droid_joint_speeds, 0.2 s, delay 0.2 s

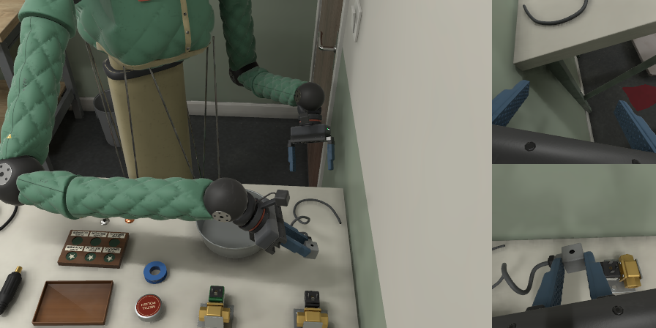R joints 49 32 -55 95 -115 50 -21, 871 -1 143, 43 65 -63, 89 -44 16, 27. L joints -15 12 3 130 30 -71 126, 564 255 -1, 64 -36 -68, -73 -56 -39, 110. Torso joints 835. Camera 1372 -424 989, -63 36 -69, 49 87 0

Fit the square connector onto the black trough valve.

[-0.20, -0.02, 0.17, -0.09, 0.27, -0.39, -0.12, 1.00, 0.00, 0.00, 0.00, 0.00, 0.00, 0.00, 0.00, 0.00, 0.000]
